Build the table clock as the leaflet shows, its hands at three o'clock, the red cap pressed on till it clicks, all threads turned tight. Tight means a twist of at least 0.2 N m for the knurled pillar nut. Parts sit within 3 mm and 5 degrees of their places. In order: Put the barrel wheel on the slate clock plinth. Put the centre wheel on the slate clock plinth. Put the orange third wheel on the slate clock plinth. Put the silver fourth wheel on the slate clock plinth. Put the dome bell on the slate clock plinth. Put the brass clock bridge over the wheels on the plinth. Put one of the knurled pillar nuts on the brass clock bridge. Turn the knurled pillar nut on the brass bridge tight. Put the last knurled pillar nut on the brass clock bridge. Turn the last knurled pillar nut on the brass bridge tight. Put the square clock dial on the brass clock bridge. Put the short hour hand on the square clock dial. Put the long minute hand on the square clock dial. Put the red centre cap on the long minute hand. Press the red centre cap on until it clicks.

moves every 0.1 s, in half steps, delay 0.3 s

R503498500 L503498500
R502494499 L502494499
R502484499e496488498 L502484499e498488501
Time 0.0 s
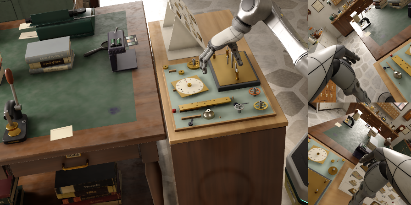C537 R539706715500600500400500492103t509490633i525612635m507613635r489613631e601696784 L530714577500600500600500508104t509510633i525388635m506387635r489387631e604701514

R502468499e496472498 L503470498e498472501
R504454499e496460498 L504456499e497460502
R504446499e495456496 L504446499e495454504
R503450500e495456496 L503448500e495456504
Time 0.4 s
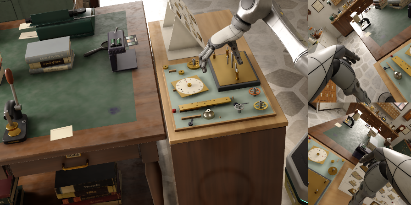C537 R539702715500600500400500492103t509490633i525612635m507613635r489613631e601692784 L529710577500600500600500508104t509510633i525388635m506387635r489387631e604697514

R502454499e496458498 L502454499e497458502
R502454499e496458498 L502456499e497458502
R503454500e496458498 L502454499e497458502
R504454499e496458498 L503452500e497458502
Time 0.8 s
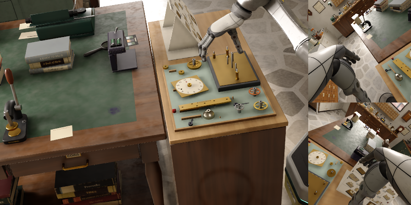C537 R539691715500600500400500492103t509490633i525612635m507613635r489613631e601682784 L530699577500600500600500508104t509510633i525388635m506387635r489387631e604687515

R504454499e496458498 L503454500e497458502
R502454499e496458498 L503456500e498458501
R502460499e497462500 L503462498e498462501
R503472500e500468500 L503472498e500470500
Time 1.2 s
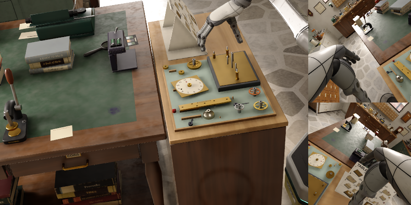C537 R539681715500600500400500492103t509490633i525612635m507613635r489613631e601672784 L529689577500600500600500508104t509510633i525388635m506387635r489387631e604677515

Re500486500 Le498486501
L503496500
hold
R502496499
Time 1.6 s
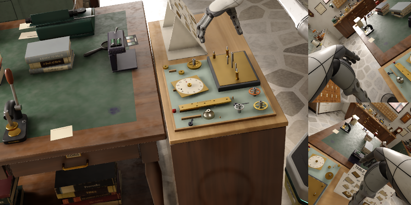C537 R539675715500600500400500492103t509490633i525612635m507613635r489613631e602665784 L530683577500600500600500508104t509510633i525388635m506387635r489387631e604671514

R503496498
hold
R504500495
R503504488493500498500
